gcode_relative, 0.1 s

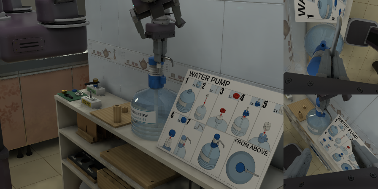R 299 -281 452, 56 39 -73, 80 -48 36, 94. L 463 -78 305, -1 1 -100, -100 3 1, 8. Base. Camera -337 -1069 583, 56 77 -31, 81 -59 -1

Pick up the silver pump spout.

T2 G91 G1 X0.0 Y0.0 Z0.0 A0.0 B0.0 C0.0 S0.5
